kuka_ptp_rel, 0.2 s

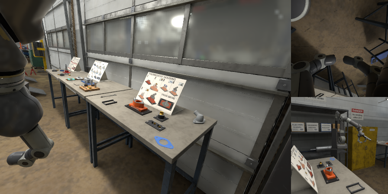R joints 53 -6 11 125 -10 47 -47, 405 -299 212, 26 -22 -94, 95 -11 29, 16, tips 0 -21 158, 30 125 157, 0 19 160, -30 122 159. Torso joints 716. Base. Camera 223 -13 435, -34 -88 -31, -94 34 8

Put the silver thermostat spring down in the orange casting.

PTP_REL {A1 -0.03, A2 0.11, A3 0.09, A4 -0.07, A5 -0.11, A6 -0.01, A7 0.18}
GRIP(16.2)
SET_base({forward 39.7, left -2.0, turn_left -6.18})
